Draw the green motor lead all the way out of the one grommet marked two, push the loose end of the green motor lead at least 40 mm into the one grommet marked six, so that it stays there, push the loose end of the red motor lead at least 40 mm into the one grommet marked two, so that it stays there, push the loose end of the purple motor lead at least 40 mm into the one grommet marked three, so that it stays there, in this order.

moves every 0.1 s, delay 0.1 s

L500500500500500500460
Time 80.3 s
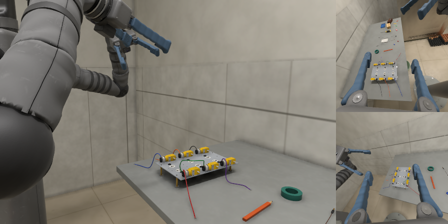C510 R489479419550535579579517442124e460517311 L479486472556554437417536458124e438518563

L501504499500499501460
L503511498500498502460
L507524496500495505460
L512538494500491508460
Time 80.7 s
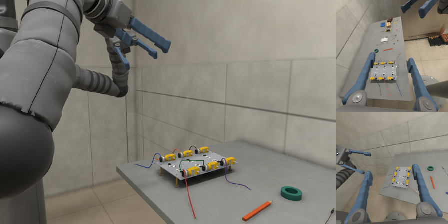C510 R489479419550535579579517442124e460517311 L480488472556555438417535457087e438518563

L517550492501488510460e498518495
L522557490501486511460
L524560488501486511460
L525560487501485511500
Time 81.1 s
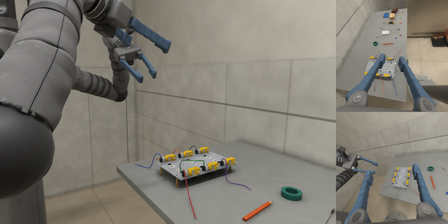C510 R489479419550535579579517441124e460517311 L486505469557562445420526446035e437524562

L526561487501485511500
L527560486501484510500
L527560486500484510500e509513486
L526560486500484509500e510503491
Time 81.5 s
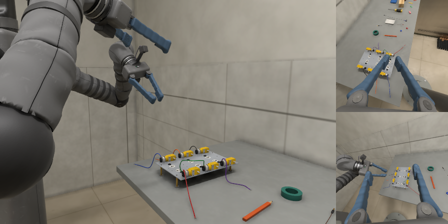C510 R489479419550535579579517441124e460517311 L494525464557569456428517433017e439530557

L526561487501483509500e511495494
L525562488501483508500e514492493
L523563489501483508500e517484493
L520563491501482508500e522470495
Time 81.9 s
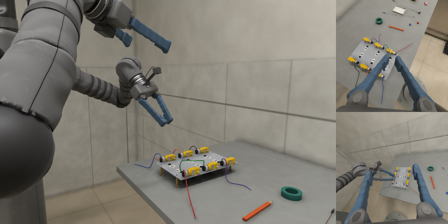C510 R489479419550535579579517441124e460516311 L503545459557576467440510421017e443530554

L516563493501482508500e527458494
L513561496501482507500e530452491
L509552499500485506500e527458488
L506539501500488504500e521468489
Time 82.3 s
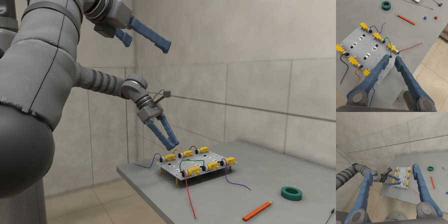C510 R489479419550536579579517441124e460516311 L508566456555581479456507410017e451519551

L503524502500493503500e513480491
L502513502e507490495
L501505501
L500501500500499500500
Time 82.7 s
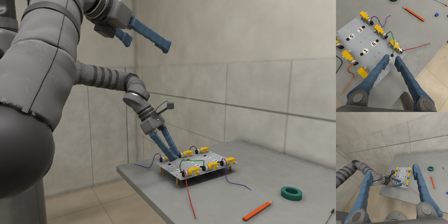C510 R489479419550535579579517441124e460517311 L509574457554582484464506407017e456511548

hold
hold
hold
L502502500
L504504499
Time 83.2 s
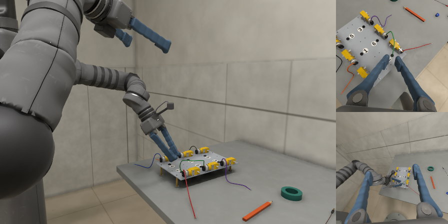C510 R489479419550535579579517442124e460517311 L509574457555582485465506407017e457511548

L507508498
L509512497e503502495
L510514497e504502494
L511514497e504503494
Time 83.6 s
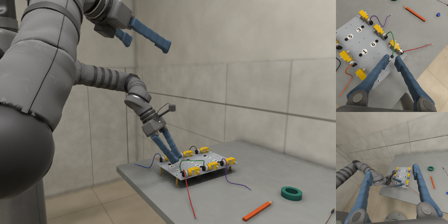C510 R489479419550535579579517442124e460517311 L511576456554582485465506407017e457512547

L509512497500501500500e503504495
L507509498
hold
hold
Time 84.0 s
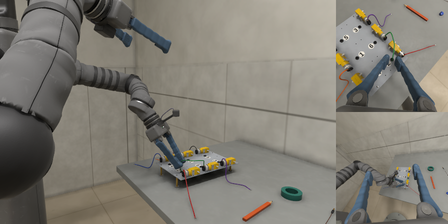C510 R489479419550535579579517441124e460517311 L514581455554583484464506407017e458513545

L500501500
L500501500500500500482
hold
L500500500
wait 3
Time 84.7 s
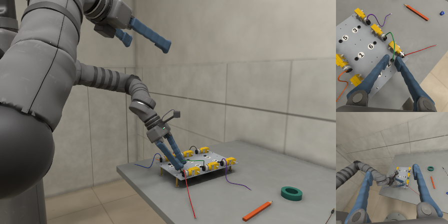C510 R489479419550535579579517442124e460517311 L515581455554582484464506407017e458513545

hold
hold
hold
L500497500
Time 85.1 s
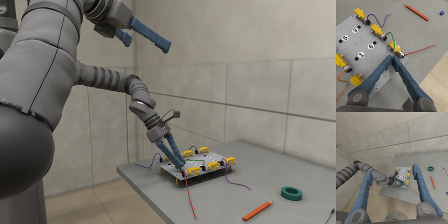C510 R489479419550535579579517442124e460517311 L515581455554582484464506407001e458513545

L500493500
L500486500
L500480500
L501475501
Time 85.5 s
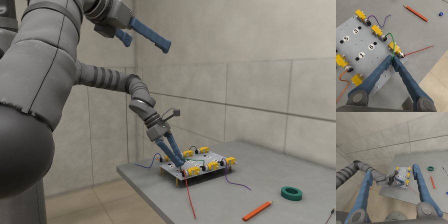C510 R489479419550535579579517442124e460517311 L515579455554582484464506407001e459512545

L502473502
L508474505500503500500
L516478509500506500500
L527486516500510500500
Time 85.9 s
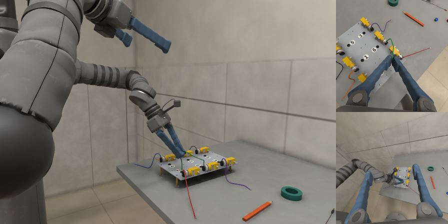C510 R489479419550535579579517442124e460517311 L515571456554582484463506407001e459507547

L535493522500513500500
L539498524501515500500
L537499523500515500500
L530499518500512499500
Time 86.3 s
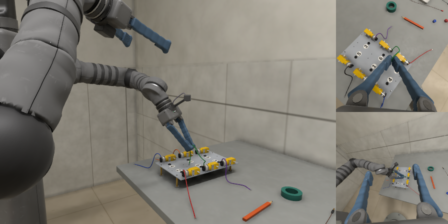C510 R489479419550535579579517442124e460517311 L525568462551583477451506413001e455505551

L521499514500508499500
L511501508
L505502504500502500500e500497501
hold
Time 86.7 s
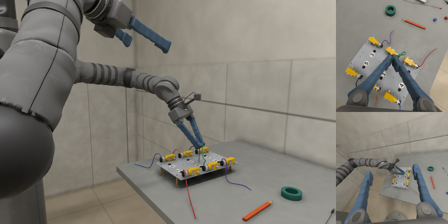C510 R489479419550535579579517441124e460517311 L534567467549583472442507419001e454505553

hold
hold
hold
L502501499
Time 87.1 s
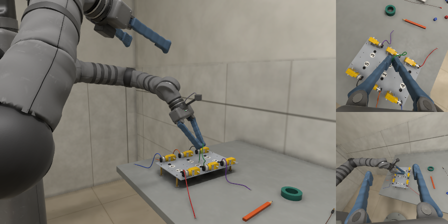C510 R489479419550535579579517442124e460517311 L534568467548583472441507419001e454504553

L504502499
L506504498
L506504499
L504504499
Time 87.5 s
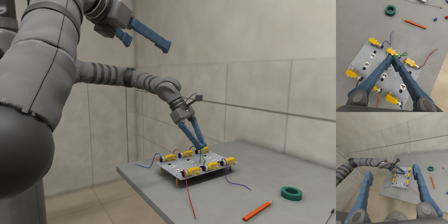C510 R489479419550535579579517442124e460517311 L535568467548583472441507419001e454504552

hold
hold
L500501500
hold
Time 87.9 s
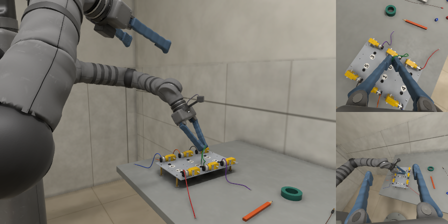C510 R489479419550535579579517442124e460517311 L536569467548583471441507419001e455505552

hold
hold
hold
L500501500
L500502500
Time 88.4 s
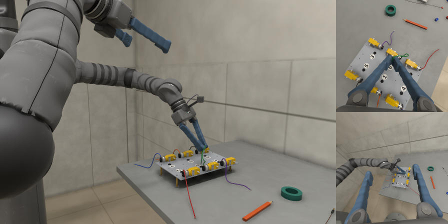C510 R489479419550535579579517442124e460517311 L536570467549583472441507419001e455505552

L501503500
L500503500
L500503500
L500503500
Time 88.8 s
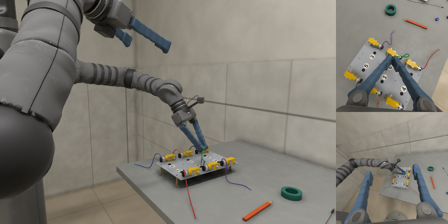C510 R489479419550535579579517442124e460517311 L536570467548583472441507419001e455505551

hold
hold
hold
hold
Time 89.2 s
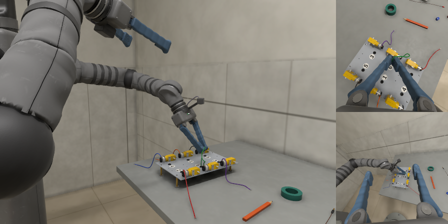C510 R489479419550535579579517442124e460517311 L536571467548583472441507419001e455506551

hold
hold
hold
hold
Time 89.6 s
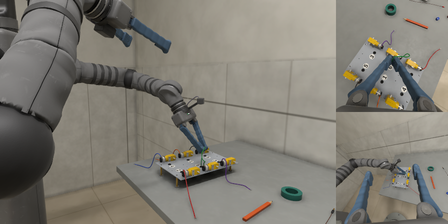C510 R489479419550535579579517442124e460517311 L536571467548583472441507419001e455506551

hold
hold
L500502500
L500505501
L500508501
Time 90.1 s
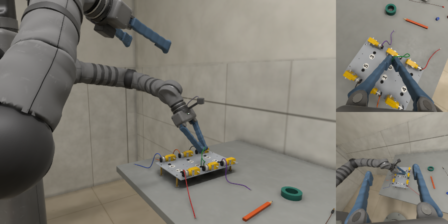C510 R489479419550535579579517442124e460517311 L536571467549583472441507419001e455506551

L500508501
L500506500
hold
hold
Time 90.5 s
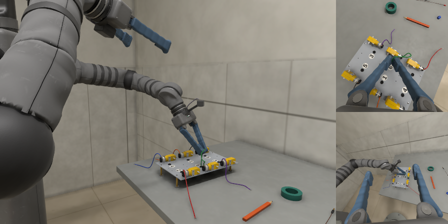C510 R489479419550535579579517442124e460517311 L536573467548583472441507419001e455507551

hold
hold
L501501501
L502502501
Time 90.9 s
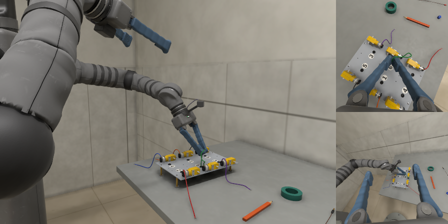C510 R489479419550535579579517442124e460517311 L536574467549583472441507419001e455507551

L502505501
L501508500
L500512501
L499515501
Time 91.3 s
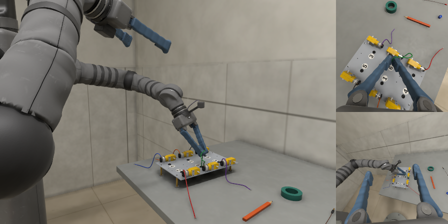C510 R489479419550535579579517442124e460517311 L537575467548583471441507419001e455508551

L499517501499500499500
L498517500
L498513500
hold
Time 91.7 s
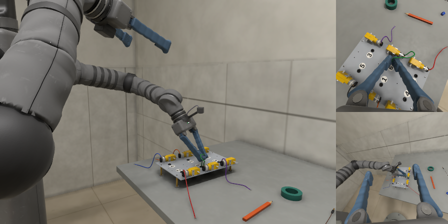C510 R489479419550535579579517442124e460517311 L536581467549582471441506419001e454511551

hold
hold
hold
L500500499500500500517
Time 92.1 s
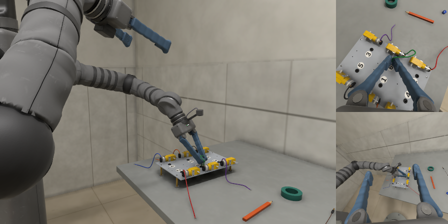C510 R489479419550535579579517442124e460517311 L536582467549582471441506419001e454512551

hold
hold
hold
hold
hold
